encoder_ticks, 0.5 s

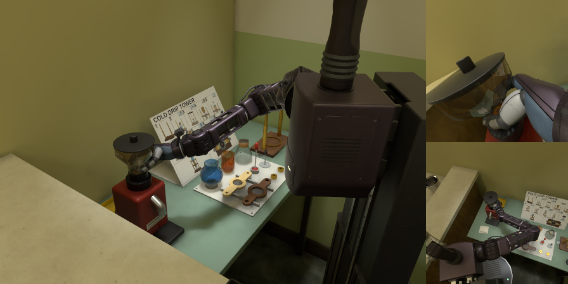R joints 22 63 -53 114 159 37 -15, 527 -215 270, 64 67 -36, 71 -70 -4, 49, tips 13 9 105, 20 70 105, 5 71 105, -8 36 47, -18 35 43. Torso joints 771. Base. Camera 245 653 860, 6 -86 -50, -100 -6 0
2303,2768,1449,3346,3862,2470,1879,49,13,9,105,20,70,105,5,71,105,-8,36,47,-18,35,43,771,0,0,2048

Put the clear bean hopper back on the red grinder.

2300,2766,1451,3337,3853,2458,1885,35,13,16,104,19,67,105,5,67,105,-9,36,47,-18,34,44,771,0,0,2048
